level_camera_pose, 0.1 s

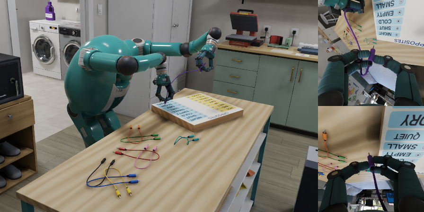R 73 589 1634, 21 91 -35, 75 8 66, 2, tips 0 -12 129, 12 11 131, -12 4 130. L 257 416 1685, -30 75 -59, 76 56 32, 2, tips 0 13 130, 12 -9 131, -12 -4 129. Base. Camera 705, 2 35 94, 100 -6 0
R518647658521591465575508566002t500500500i500500500m500500500 L564604671470575441576556532002t500500500i500500500m500500500 B500500500

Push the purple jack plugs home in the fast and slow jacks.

R508641666524593471570504571000t500505497i500490494m500499500 L566611683479579442585544528000t500495498i500506497
